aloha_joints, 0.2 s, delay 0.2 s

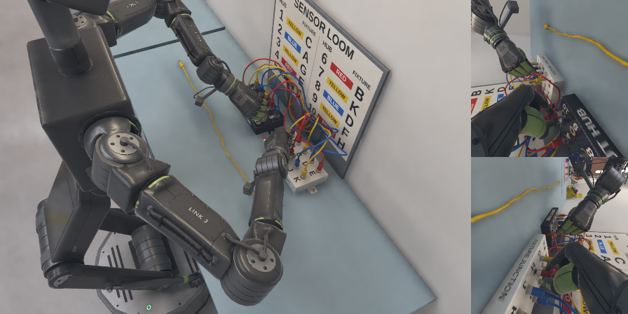R joints 69 64 -93 118 -137 18 152, 489 -159 69, 74 4 -67, -1 100 5, 2, tips 15 34 124, 16 58 126, 7 45 63, -10 43 56, -22 42 51. L joints 83 35 -108 116 20 -41 10, 489 14 69, 73 5 -68, -1 100 5, 2, tips 18 -34 124, 16 -58 126, 7 -45 63, -10 -43 56, -22 -41 51. Torso joints 437. Base. Camera 68 -683 896, 26 55 -79, 91 -42 0
[1.453, 0.610, -1.880, 2.029, 0.345, -0.711, 0.180, 0.02, 0.018, -0.034, 0.124, 0.016, -0.058, 0.126, 0.007, -0.045, 0.063, -0.010, -0.043, 0.056, -0.022, -0.041, 0.051, 1.196, 1.120, -1.619, 2.063, -2.383, 0.314, 2.649, 0.02, 0.015, 0.034, 0.124, 0.016, 0.058, 0.126, 0.007, 0.045, 0.063, -0.010, 0.043, 0.056, -0.022, 0.042, 0.051, 0.437, 0.000, 0.000, 0.000]

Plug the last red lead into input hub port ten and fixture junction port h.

[1.447, 0.615, -1.886, 2.019, 0.348, -0.694, 0.178, 0.00, 0.020, -0.047, 0.119, 0.018, -0.044, 0.121, 0.007, -0.045, 0.063, -0.010, -0.043, 0.056, -0.021, -0.041, 0.052, 1.164, 1.116, -1.591, 2.048, -2.351, 0.318, 2.608, 0.00, 0.017, 0.049, 0.119, 0.018, 0.042, 0.120, 0.007, 0.045, 0.064, -0.010, 0.043, 0.056, -0.021, 0.041, 0.052, 0.436, 0.000, 0.000, 0.000]
